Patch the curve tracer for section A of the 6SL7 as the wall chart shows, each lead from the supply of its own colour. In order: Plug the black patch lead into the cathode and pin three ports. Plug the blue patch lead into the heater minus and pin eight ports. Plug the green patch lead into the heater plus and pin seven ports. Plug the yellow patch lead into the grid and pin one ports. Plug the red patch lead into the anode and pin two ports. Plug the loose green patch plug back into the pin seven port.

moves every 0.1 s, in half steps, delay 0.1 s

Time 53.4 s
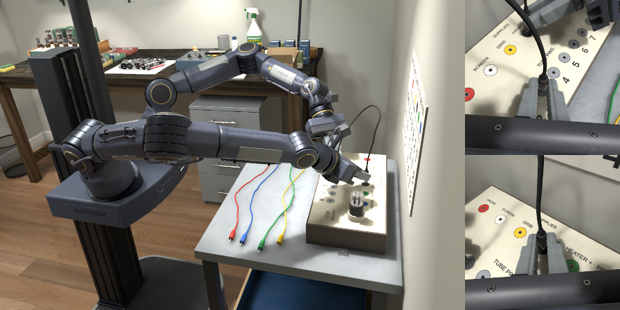C527 R576637476578555531536501407011e458580438 L563637501515565425402500480011e507585606

hold
hold
R498512500 L498510500500500500500
R498520500500500500500 L498518500
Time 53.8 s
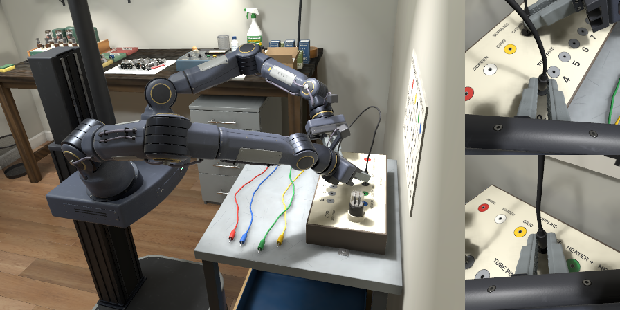C527 R576637476578554531536501407011e458580438 L563637501515565425402500480011e507586606

R498526500 L498524500
R498528500 L498526500
R498528500 L498526498
R498522500 L498516498
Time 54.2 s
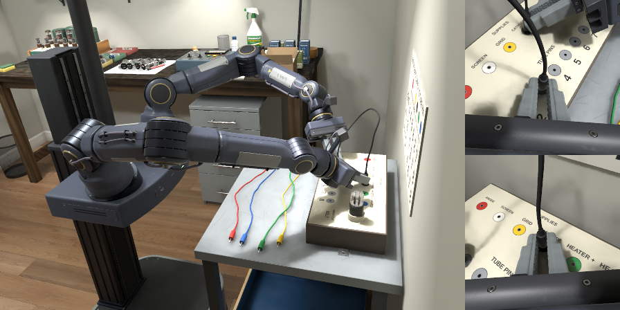C527 R576639476579553531536500407011e459582437 L563640501516563424402501480011e507588607

R496510501 L498508500
R496504501499500504511 L498502500504500501511
R496502501 L498500500
hold
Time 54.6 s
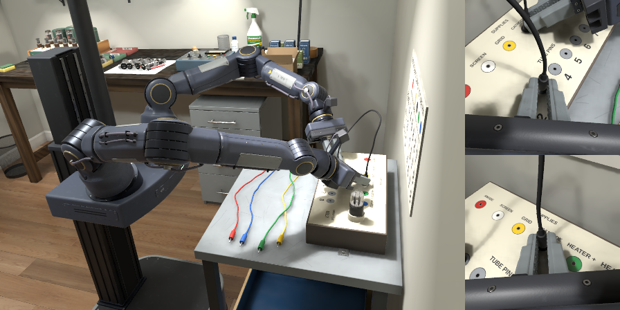C527 R576640476579553531536501407011e459582437 L563640501515564424402500480011e507588607

hold
R498498500
hold
hold
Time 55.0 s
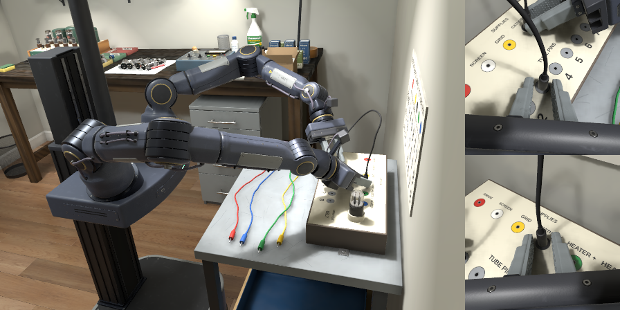C527 R576640476578554531536501407022e459582438 L563640501515564425402500480022e507587606

hold
hold
R476480492495496505500 L491478518506502501500
R454462482488494510500 L486458537514504499500
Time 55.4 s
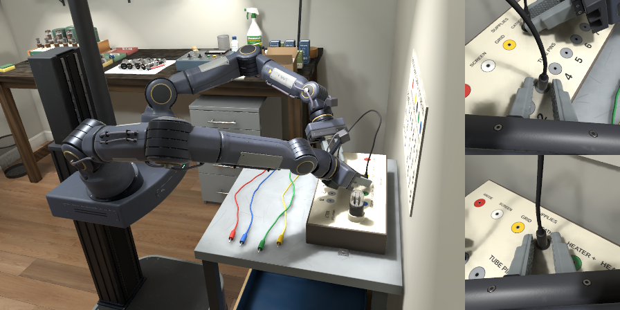C527 R575640476578555531536501407022e459582438 L563640501515565426402500480022e507587606

R443454478482492515500 L482450544522506498500
R441460478479488520500 L480456544528506499500
R443464478476486523500e474452505 L479462538530508499500
R441466476476486525500e475450511 L476464535530508499500
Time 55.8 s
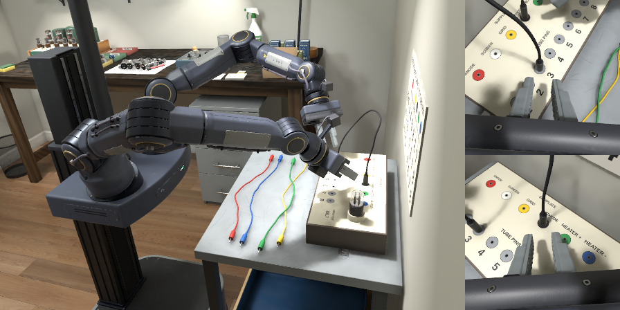C527 R564631471568568527544493410022e452570436 L559630511513577438401505485022e503575608

R437470479476486525500e477456510 L474470535530508499500
R437474477476486523500 L472474534532508498500
R435480475474486523500 L469480532532508498500
R436486475476488523500 L469486530530508499500
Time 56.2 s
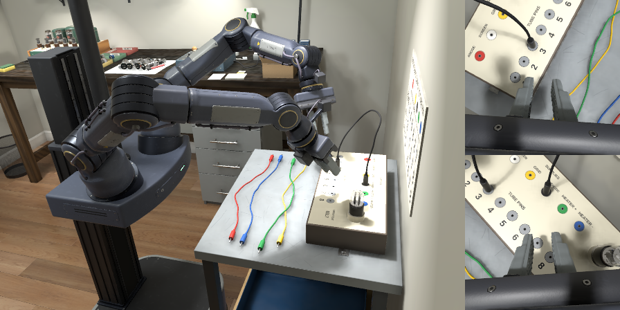C527 R550625466552583520554486417022e446559437 L554624519511589456401509493022e498564605

R433490476476488523500 L467492530531508501500
R433494476476486523500 L467496530531508501500
R433498476474486525500 L465500531532508498500
R433504476474486525500 L463504529532510498500
